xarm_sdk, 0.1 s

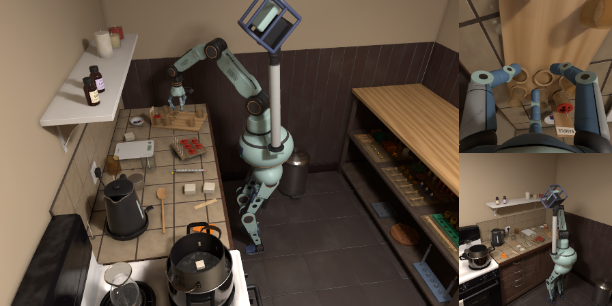R 455 -320 1010, 1 -1 -100, 65 76 0, 55, tips 0 -36 147, 31 18 147, -31 18 147. Base. Camera 328 1704 2034, -8 -81 -57, -99 11 -2
arm.set_servo_cartesian([454.9, -319.6, 1009.6, 179.8, 0.7, 139.5])
arm.set_gripper_position(332)
arm.move_thumb(0.0, -35.7, 146.6)
arm.move_index(31.1, 17.9, 146.7)
arm.move_middle(-31.0, 17.7, 146.6)
base.move(0.0, 0.0, 0.0)

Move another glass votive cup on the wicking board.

arm.set_servo_cartesian([403.2, -315.7, 1009.5, 180.0, 0.3, 139.5])
arm.set_gripper_position(333)
arm.move_thumb(0.0, -35.6, 146.7)
arm.move_index(30.9, 18.3, 146.7)
arm.move_middle(-30.7, 18.2, 146.7)
base.move(0.1, -0.1, 0.0)
